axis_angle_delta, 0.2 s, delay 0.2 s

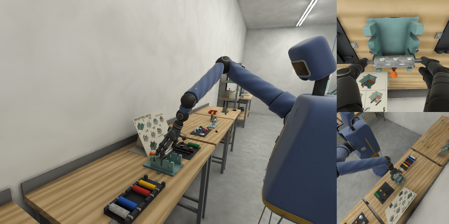R 731 79 975, 34 6 -94, -7 100 4, 135, tips 0 -76 178, 15 80 177, -15 83 177. Base. Camera 124 909 1455, 58 -79 -21, -80 -60 5

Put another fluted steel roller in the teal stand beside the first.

position: 0.1 0.0 -0.8; rotation: -0.16 0.94 0.29 0.1; gripper: 12.0; thumb: 0.0 1.8 0.2; index: 0.0 -2.7 0.3; middle: 0.0 0.0 0.0
base: 0.0 0.0 0.0
